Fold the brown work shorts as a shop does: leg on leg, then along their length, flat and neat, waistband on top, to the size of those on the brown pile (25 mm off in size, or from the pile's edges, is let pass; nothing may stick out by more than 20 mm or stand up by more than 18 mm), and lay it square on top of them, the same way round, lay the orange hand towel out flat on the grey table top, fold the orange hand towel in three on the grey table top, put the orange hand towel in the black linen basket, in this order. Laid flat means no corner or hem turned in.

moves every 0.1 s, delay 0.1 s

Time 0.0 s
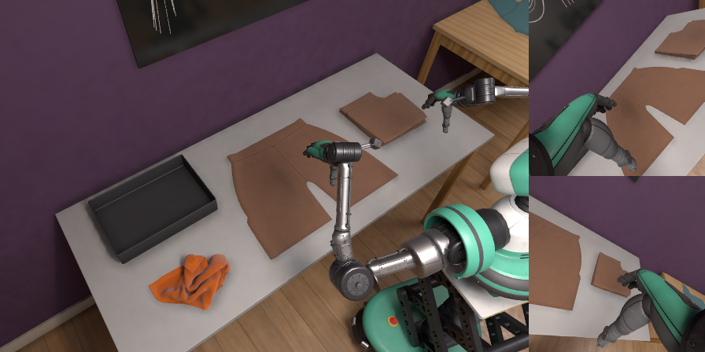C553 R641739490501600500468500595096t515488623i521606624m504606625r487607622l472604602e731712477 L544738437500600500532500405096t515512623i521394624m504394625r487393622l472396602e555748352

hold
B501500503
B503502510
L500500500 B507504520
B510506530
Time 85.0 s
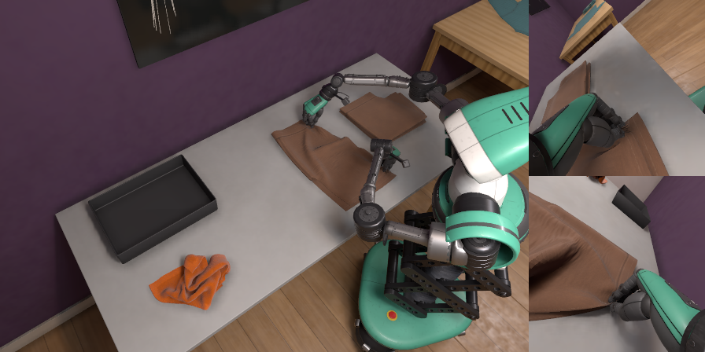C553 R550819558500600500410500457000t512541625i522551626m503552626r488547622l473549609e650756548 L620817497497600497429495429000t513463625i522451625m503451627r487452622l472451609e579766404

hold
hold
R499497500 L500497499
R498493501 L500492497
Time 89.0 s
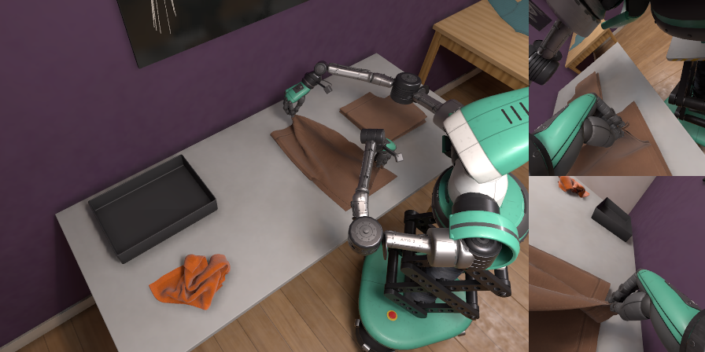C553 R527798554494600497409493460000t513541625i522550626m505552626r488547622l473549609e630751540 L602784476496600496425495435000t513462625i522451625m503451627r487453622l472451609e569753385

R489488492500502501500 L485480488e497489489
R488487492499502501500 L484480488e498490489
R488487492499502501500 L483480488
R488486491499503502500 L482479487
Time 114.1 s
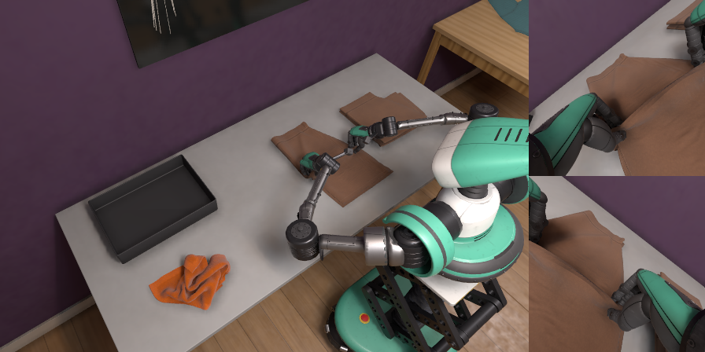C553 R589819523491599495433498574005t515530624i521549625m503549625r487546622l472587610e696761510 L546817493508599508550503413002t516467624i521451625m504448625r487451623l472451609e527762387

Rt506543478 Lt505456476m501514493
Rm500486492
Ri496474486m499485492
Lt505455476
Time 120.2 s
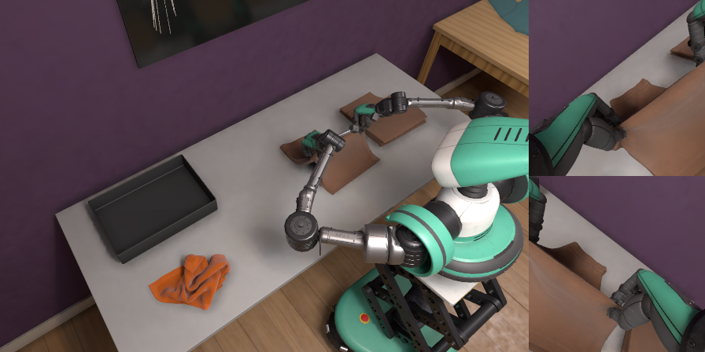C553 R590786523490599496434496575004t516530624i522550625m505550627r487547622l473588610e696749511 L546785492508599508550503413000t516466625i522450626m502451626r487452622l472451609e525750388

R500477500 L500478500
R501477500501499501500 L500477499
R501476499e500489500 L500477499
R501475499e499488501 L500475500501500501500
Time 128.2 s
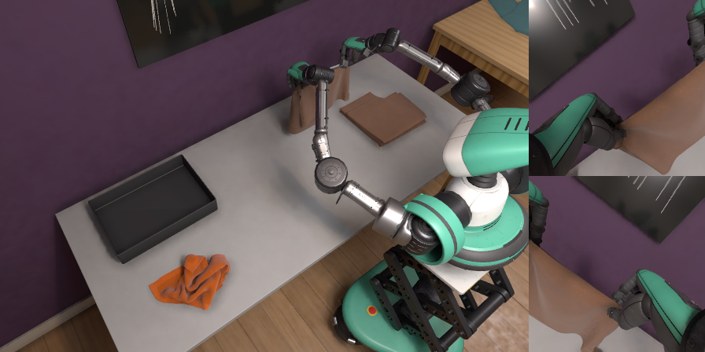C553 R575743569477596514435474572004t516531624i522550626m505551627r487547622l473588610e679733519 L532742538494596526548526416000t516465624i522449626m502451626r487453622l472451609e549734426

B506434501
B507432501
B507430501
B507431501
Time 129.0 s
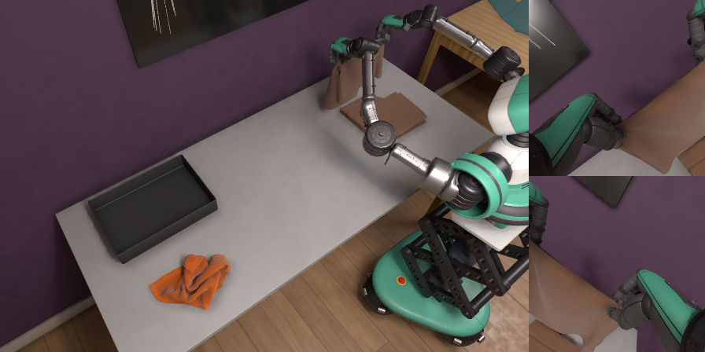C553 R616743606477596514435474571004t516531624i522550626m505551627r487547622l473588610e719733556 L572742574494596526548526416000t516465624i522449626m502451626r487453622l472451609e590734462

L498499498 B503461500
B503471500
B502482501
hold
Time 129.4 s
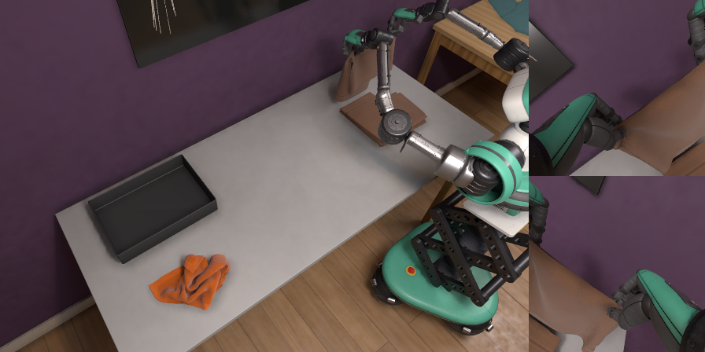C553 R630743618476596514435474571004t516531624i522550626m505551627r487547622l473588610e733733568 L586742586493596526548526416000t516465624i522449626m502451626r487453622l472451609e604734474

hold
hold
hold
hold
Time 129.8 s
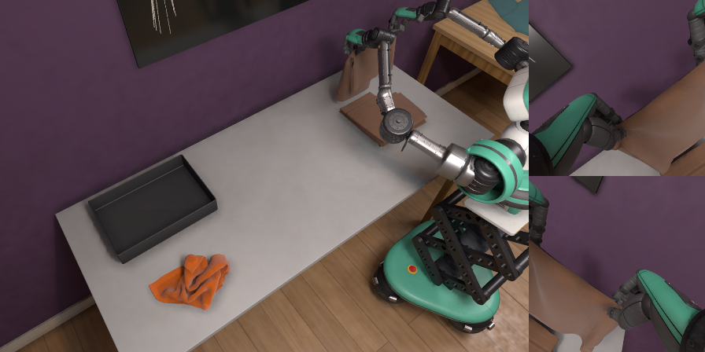C553 R629743617477596514434474571004t516531624i522550626m505550627r487547622l473588610e732733568 L585742586494596526549526416000t516465624i522449626m502451626r487453622l472451609e604734474

hold
hold
hold
hold
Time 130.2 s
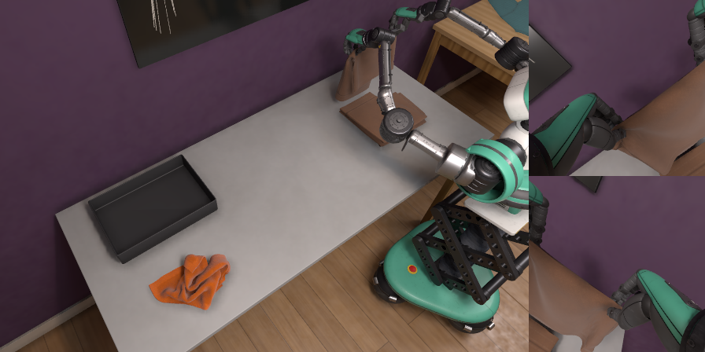C553 R629743618477596514435474571004t516531624i522550626m505551627r487547622l473588610e733733568 L586742586494596526548526416000t516465624i522449626m502451626r487453622l472451609e604734474

R500499499
hold
hold
hold
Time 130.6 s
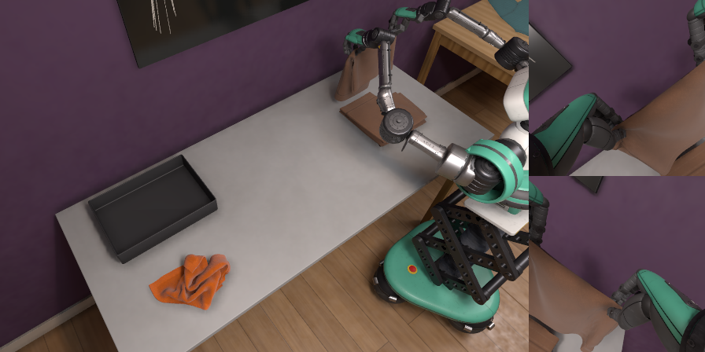C553 R629743617477596514435474571004t516531624i522550626m505551627r487547622l473588610e733733568 L586742586494596526548526416000t516465624i522449626m502451626r487453622l472451609e604734474

hold
hold
hold
hold
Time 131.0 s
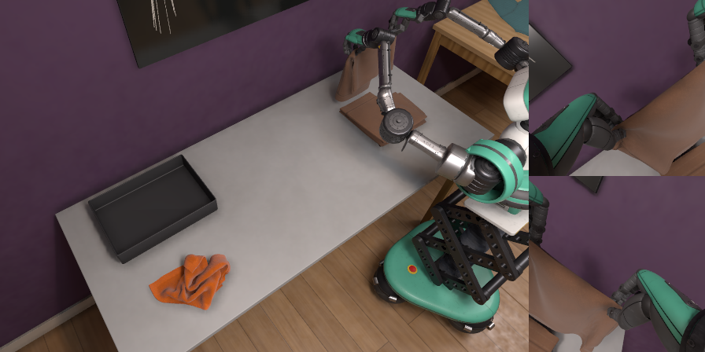C553 R629743617477596514435474571004t516531624i522550626m505551627r487547622l473588610e733733568 L586742586494596526549526416000t516465624i522449626m502451626r487452622l472451609e604734474

hold
hold
hold
hold
hold
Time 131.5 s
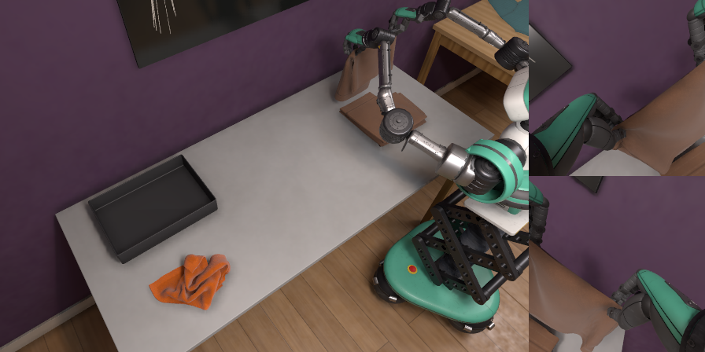C553 R629743617477596514435474571004t516531624i522550626m505551627r487547622l473588610e732733568 L586742586494596526548526416000t516465624i522449626m502451626r487453622l472451609e604734474

hold
R499500505 L498500505
R497501510501500501500 L496502510501500501500
R495503514 L496503514502500501500
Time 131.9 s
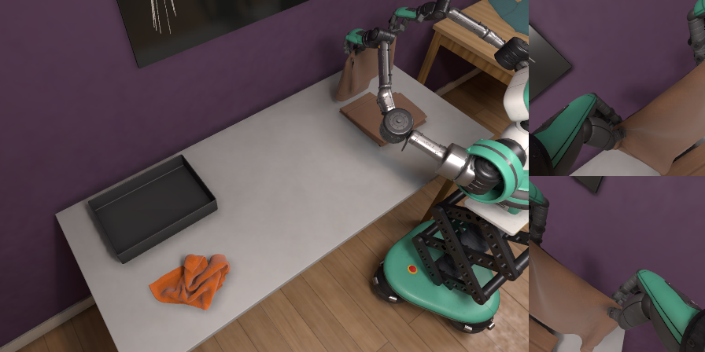C553 R629743618477596514435474571004t516531624i522550626m505550627r487547622l473588610e732733568 L585742587494596526549526416000t516465624i522449626m502451626r487453622l472451609e604734475

R495504514502500502500 L495504514502500502500
R495505513 L495505514
R496506513502501502500 L496506513502501501500
R496508511502501502500 L497507511502501501500
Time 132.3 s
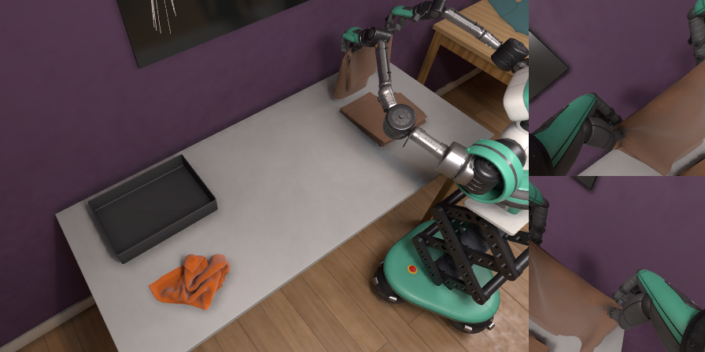C553 R627745624475596516435472571004t516531624i522550626m505551627r487547622l473588610e729734567 L583745593492596528548528417000t516465624i522449626m502451626r487453622l472451609e608734480

R497510509502501502500 L497508509503500502500
R498510506502500501500 L498509506503500502500
R499511504502500501500 L500511503502500502500
R500514501503500502500 L500514500502500502500
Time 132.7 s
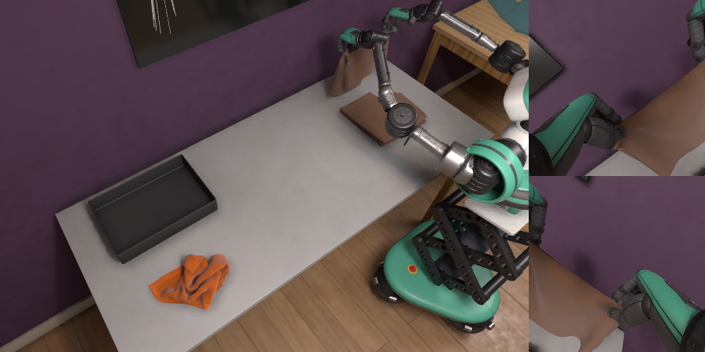C553 R625750628473595519436468570004t516531624i522550626m505551627r487547622l473588610e728737567 L582749597491595531547532417000t516465624i522449626m502451626r487453622l472451609e609737482

R501517500 L500517499502500501500
R501518500502500502500 L500518499502500501500
R501517499502500502500 L501517499502500501500
R504515496 L503515496502500502500
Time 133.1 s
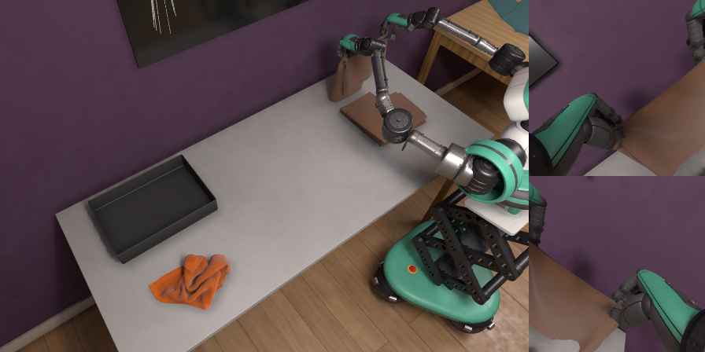C553 R625757629471593521437465569004t516531624i522550626m505551627r487547622l473588610e730741568 L582755597489594533546534418000t516465624i522449626m502451626r487453622l472451609e607741480

R506512492502500501500e515506504 L506513491502500501500
R509511488e518505505 L509511487502500501500e487506483
R511510484501500501500e519506505 L511509484
R512510484501500501500 L511510484501500501500
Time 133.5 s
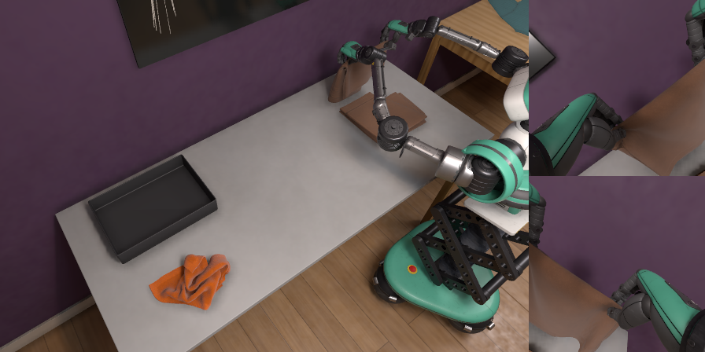C553 R627762626470592524438462568004t516531624i522550626m505551627r487547622l473588610e736744570 L583761595487592536546538419000t516465624i522449626m502451626r487453622l472451609e603745475

R511510485501500501500 L511510485
R510511486501500501500m501483490 L510511486501501501500
R510510487501500501500 L509509487502501501500
R510509487502500501500 L509509487502500501500
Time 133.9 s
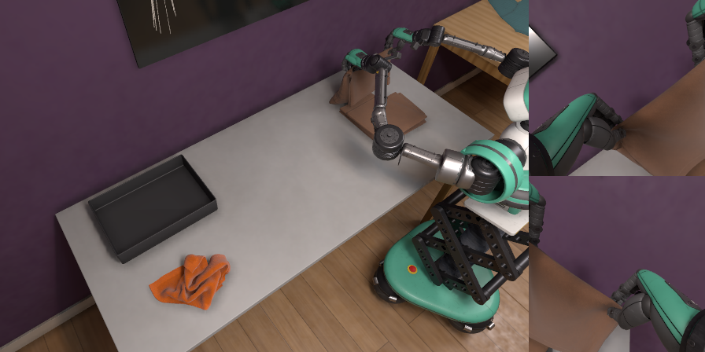C553 R631767620468591525438460568004t516531624i522550626m504551627r487547622l473588610e744747571 L588765589486592537545540420000t516465624i522449626m502451626r487453622l472451609e599748468

R509508487t505543477 L509508487
R509508488501500501500 L509508487501500501500
R509508488501500501500 L509507488
R509506488 L509506488501500501500
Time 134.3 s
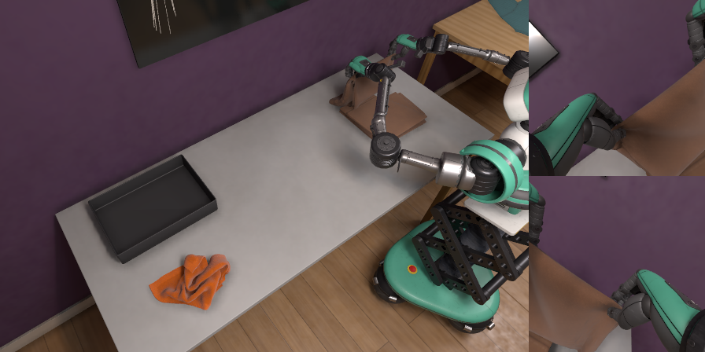C553 R636771614467590527439457567004t516532624i522551626m503551627r487547622l473588610e751751572 L592770583484590540544542421000t516465624i522449626m502451626r487453622l472451609e596751461

R508505489501500501500 L508505488
R508504489501500501500 L507504488501500501500
R508504490 L507503489
R507504490501500500500e509498500 L507503490501500501500
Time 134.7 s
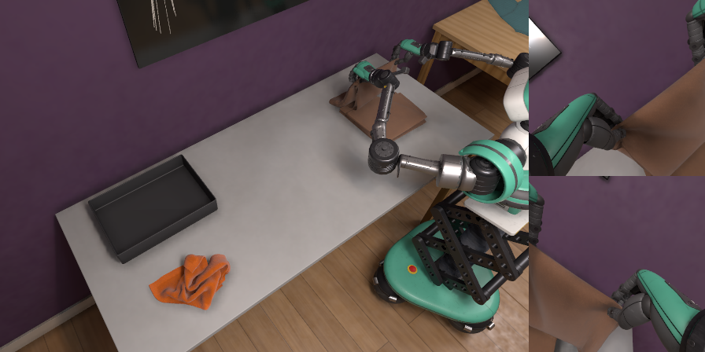C553 R638773610466589529440456566004t516532624i522551626m503551627r487547622l473588610e755752571 L595772579483590541544544421000t516465624i522449626m502451626r487453622l472451609e595753458

R506503492e508498500 L506502492
R504501494501500501500 L504502495501500500500
R502500498
hold
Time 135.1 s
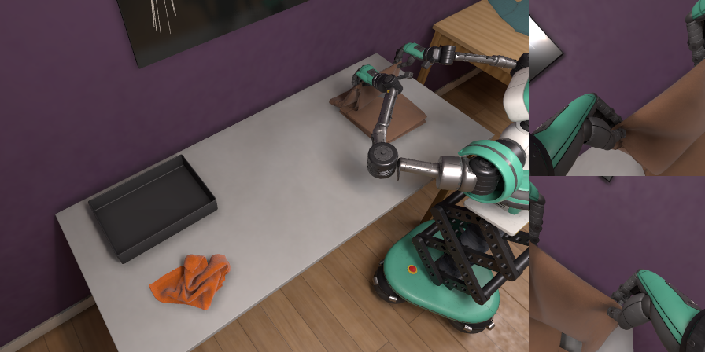C553 R641774607465589530440454566004t516532624i522551626m503551627r487547622l473588610e758752571 L597773576482589542543545422000t516465624i522449626m502451626r487453622l472451609e594754455

L500499499
hold
hold
R500500499
R499500499 L499499499
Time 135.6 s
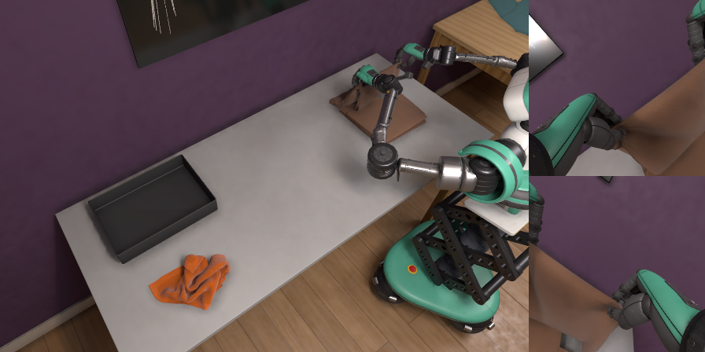C553 R641774607465589530440454566004t516532624i522551626m503551627r487547622l473588610e758752571 L597773576483589542543545422000t516465624i522449626m502451626r487453622l472451609e594754455

hold
hold
hold
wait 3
R503501496501500500500 L503501496501500501500
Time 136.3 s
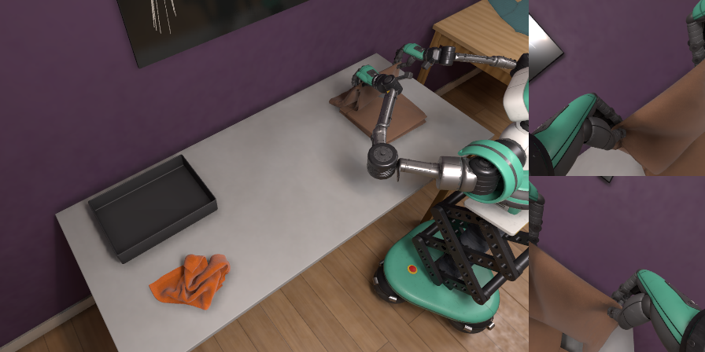C553 R640775607465589530440454566004t516532624i522551626m503551627r487547622l473588610e758753571 L597773575483589542543545422000t516465624i522449626m502451626r487453622l472451609e594754454

R507503492 L506503491e498499492
R509505488502500501500 L508504488502500501500
R509505487502500502500 L509503487502500501500
R509507487502500502500 L509506487502500502500
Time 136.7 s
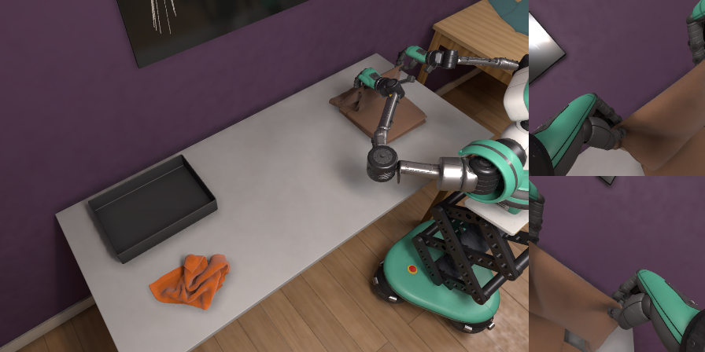C553 R643776603464588532441452565004t516532624i522551626m503551627r487547622l473588610e760753571 L599775572482588544543547423000t516464624i522449626m502451626r487453622l472451609e593754452

R509507487502500501500 L509507487502500502500
R510508487502500501500 L510509486502500501500
R510509486502500502500 L510508485502500501500
R511510486503500502500 L510509485502500502500
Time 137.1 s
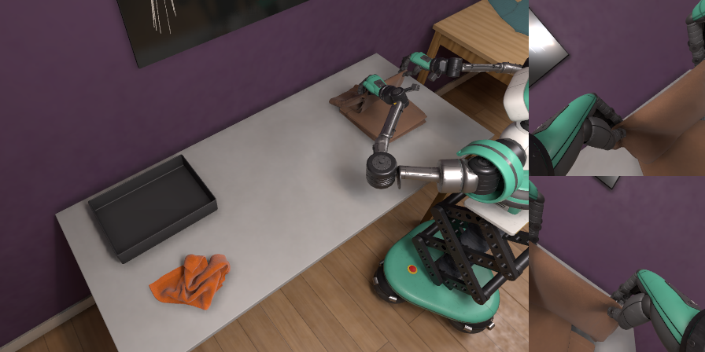C553 R647779598462586534442449564004t516532624i522551626m503551627r487547622l473588610e765756570 L603778567480586546542550424000t516464624i522449626m502451626r487452622l472451609e593757447

R511511485503500502500 L510511485502500502500
R510513486502500502500 L510513486503500502500
R510513486502500502500 L510513486503500502500
R510514487503500501500 L510513486503500502500
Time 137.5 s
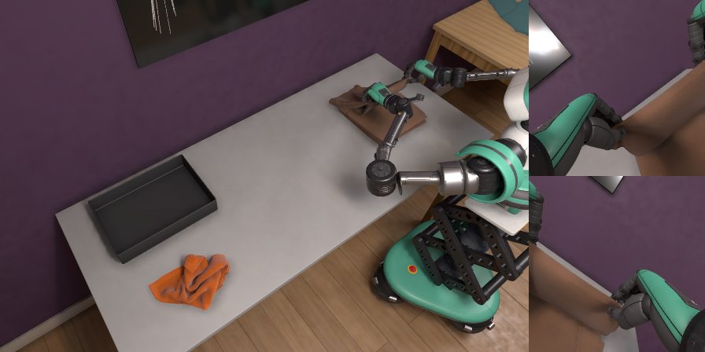C553 R651785592459583537444445561004t516532624i522551626m503551627r487547622l473588610e771760568 L608783560477583550540555427000t517464624i522448626m502451626r487452622l472451609e593761441

R510515487503500501500 L510514486502500502500e500504489
R509515487503500502500 L509515486502500502500
R509514487503500502500 L509514487503500502500
R510514487503500502500 L509514486503500501500
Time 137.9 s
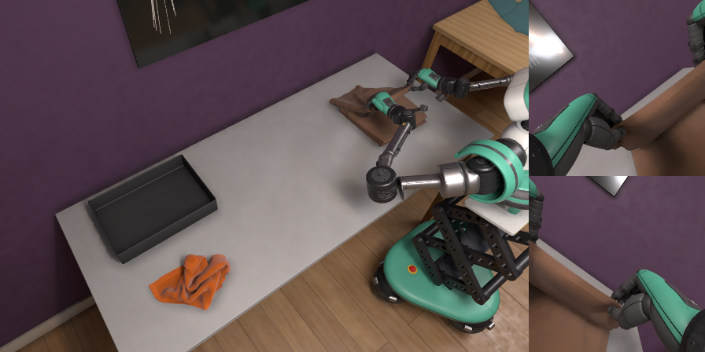C553 R655791586457581541445441559004t516532624i522551626m503551627r487547622l473588610e775763566 L612789555474581553538559429000t517464624i522448626m502451626r487452622l472451609e593764436

R509513487502500502500 L509512487503500501500
R509512488502500502500e507503497 L509511487502500502500
R509511489503500502500 L509511488502500502500
R508510490503500502500 L508511489502500502500
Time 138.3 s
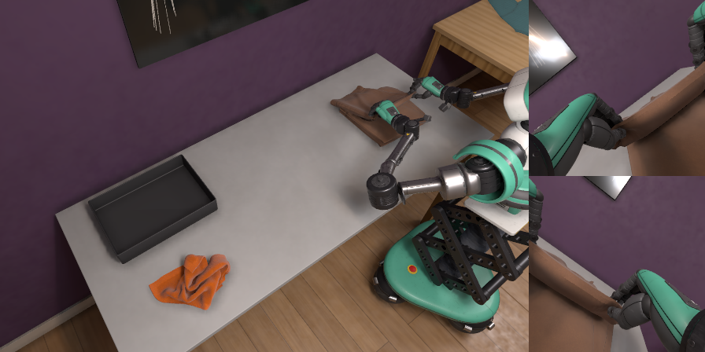C553 R658796582455578543446438557004t516532624i522551626m503551627r487547622l473588610e777765564 L615794551473579555537562431000t517464624i522448626m502451626r487452622l472451609e594767433

R508510490502500501500 L507510489502500502500
R507509490502500501500 L507509490502500502500
R506507492502500501500 L506507491502500501500
R504505495 L504504495
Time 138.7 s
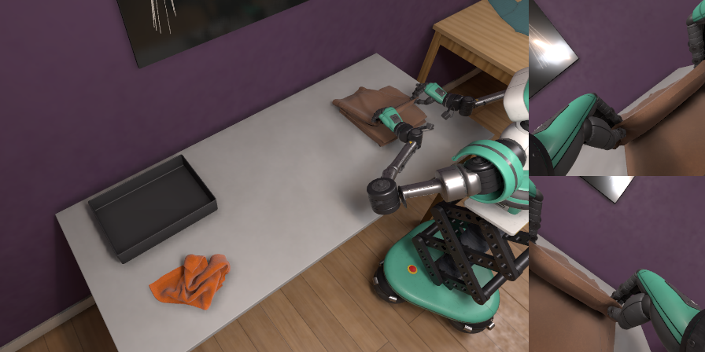C553 R661800578454576546448435555004t516532624i522551626m503551627r487547622l473588610e780767563 L618798546471576558535565433000t517464624i522448626m502451626r487452622l472451609e595770430

hold
hold
L500499499
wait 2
R502501498501500501500 L501502498501500501500
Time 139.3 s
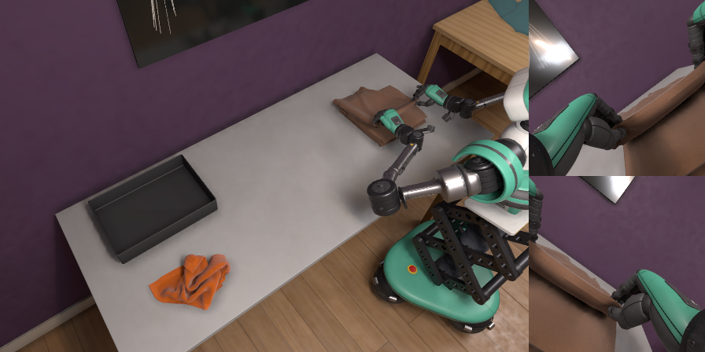C553 R662800577454576546448435555004t516532624i522551626m503551627r487547622l473588610e780767562 L618799546471576558535565433000t517464624i522448626m502450626r487452622l472451609e595770430

R504504497 L503504497
R505506495501500501500 L505506495501500501500
R506507494502500501500 L506506494
R507508493502500501500 L507508492502500501500e501502497
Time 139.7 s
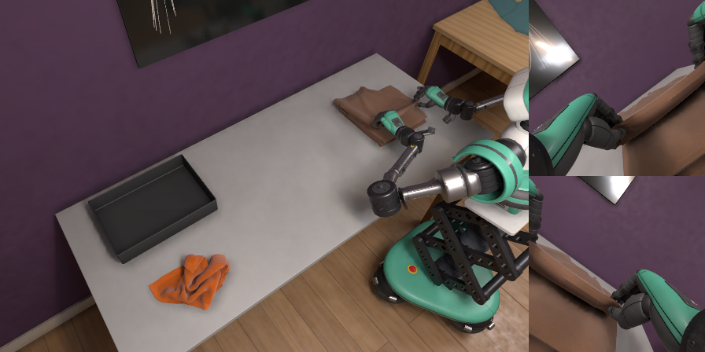C553 R663802576453575547448434554004t516532624i522551626m503551627r487547622l473588610e781768562 L619800545470575559535566434000t517464624i522448626m502450626r487452622l472451609e595771429

R508508493502500501500 L508508491
R508508492502500501500 L508508491502500501500
R508508491502500501500 L508508490502500501500
R508507490502500502500 L507507490502500502500
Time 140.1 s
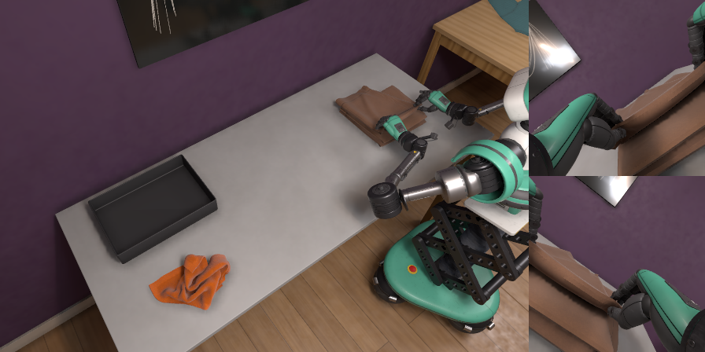C553 R666805573452573549449431552004t516532624i522551626m503551627r487547622l473588610e783770560 L622804542469573561534568435000t517464624i522448626m502450626r487452622l472451609e596773428

R508506490 L507506490
R507505490501500501500 L507506490501500501500
R507505491501500501500 L507505490502500501500
R506504492501500501500 L506504492
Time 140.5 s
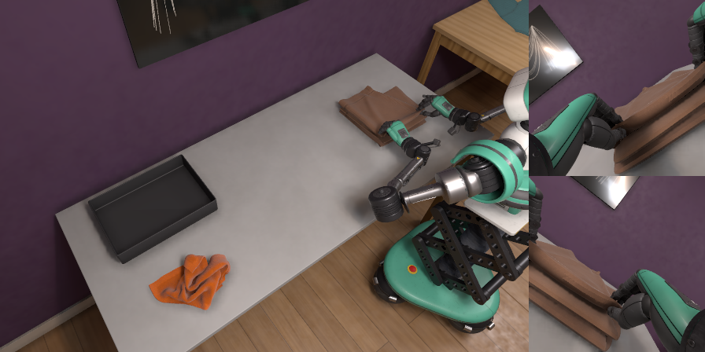C553 R669808569450571550451429551004t516532624i522551626m503551627r487547622l473588610e784771558 L625807538468571563532570437000t517464624i522448626m502450626r487452622l472451609e597774426

R505503494 L504503494
R503502497501500500500 L503502496
L501501498500500500500
hold
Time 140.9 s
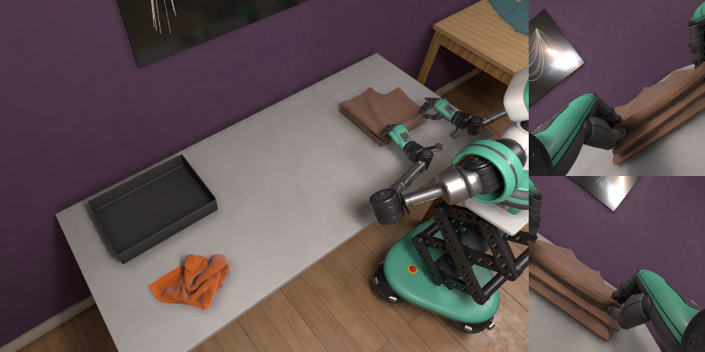C553 R670809567449569551452428550004t516532624i522552626m503551628r487547622l473588610e786772558 L627808536467570564532572438000t517464624i522448626m502450626r487452622l472451609e598775424

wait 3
L500500499
R500500499
R500502498 L500502498
R500503497 L500503496
R500504496 L500504495
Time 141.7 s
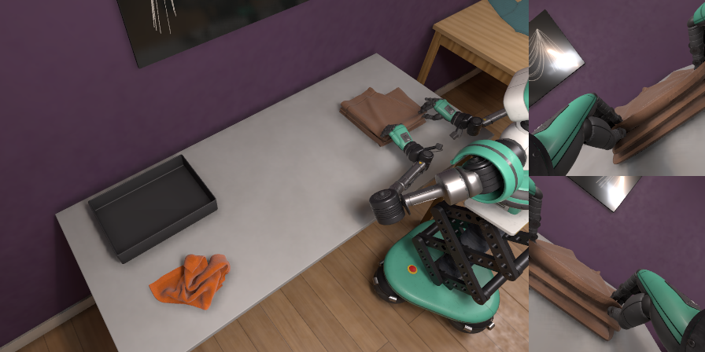C553 R670810566450569552452428549004t516532624i522552626m503551628r487547622l473588610e785773557 L627808535467569564532572438000t517464624i522447626m502450626r487452622l472451609e598776424

R500505495 L500505495
hold
hold
L499503499
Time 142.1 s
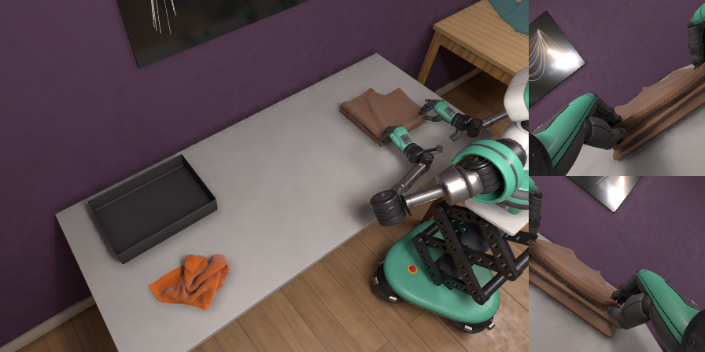C553 R670810565449569552452427549004t516532624i522552626m503551628r487547622l473588610e785773557 L627809534467569564531572438000t517463624i522447626m502449626r487452622l472451609e598775423

hold
Rt505542478m502483490r500501500 Lt504458477i496529485
R500502500t503531487i497483492m502492494r499507501l500498500 L499502499t502470485i497518491m503506495r500495500l499494501
R499501500t500508497i499504499m500512500r499517501l500492501e498497503 L498501500t499495497i499498498m501491499r500486500l498485501
R498500500t498490500i499517500m500515497r498522500l501490500 L498500501t497515500i499483500m501484499r499478500l500479500
R498499501t498486501i497516499m499518498r500522501l500491499 L498499502t497519500i497480499m501480499r501483500l501481499
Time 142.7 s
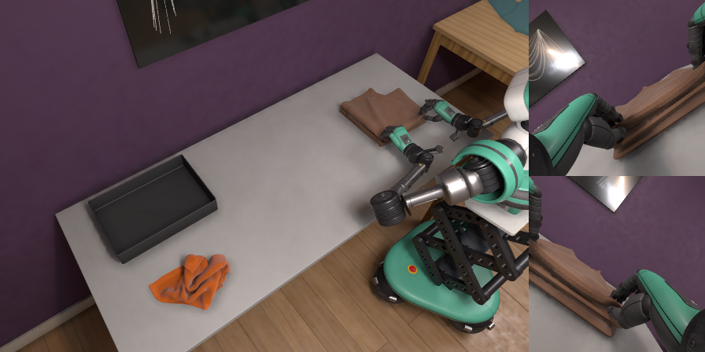C553 R670811565450569552452428549009t516534623i523557627m504559627r487558623l472583610e784773558 L627809534467570564532572438004t518463623i523443626m503443626r487443622l471441611e598776423

R499497502t499483501i498519498m500515498r500512500 L499497502t498520500i497481498m502482499r501490499
R499498502t499485501i499509499m500507500r501505499 L499499501t498518501i499493499m501492500r501494499l501494499
R499499502t499486501i500503500 L499499501t498516501m500499500
R499499502t499488501 L498500502t498515501i501502501
